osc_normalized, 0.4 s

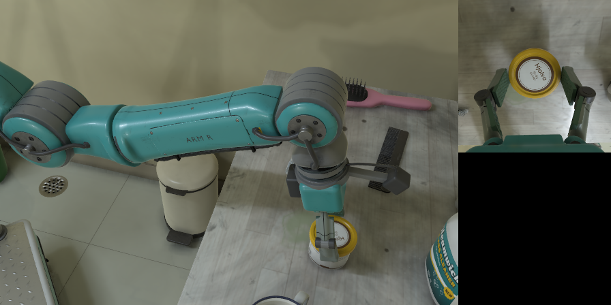R 880 -580 58, 18 -19 -97, -71 -71 0, 71. Camera 559 -840 619, 34 61 -72, 87 -49 0

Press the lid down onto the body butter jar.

[0.003, 0.006, -0.065, 0.000, 0.000, 0.000, -0.27]
